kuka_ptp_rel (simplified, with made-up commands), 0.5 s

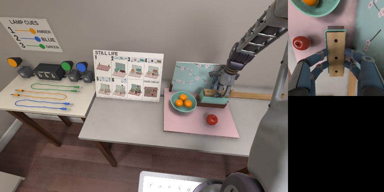R joints 17 47 100 1 33 -18, 742 -162 131, 0 1 -100, 100 1 0, 38, tips 19 -26 147, 18 28 147, -18 27 146, -18 -26 146. Torso joints 556. Base. Camera 194 198 703, 64 7 -77, 10 -99 0

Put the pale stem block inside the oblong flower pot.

PTP_REL {A1 -0.09, A2 0.24, A3 -0.19, A4 0.00, A5 -0.05, A6 0.10}
GRIP(36.4)
SET_thumb({thumb_x 0.0, thumb_y -13.9, thumb_z 3.8})
SET_index({index_x 0.0, index_y 17.4, index_z 4.5})
SET_middle({middle_x 0.0, middle_y 16.8, middle_z 4.5})
SET_ring({ring_x 0.0, ring_y -17.0, ring_z 5.5})
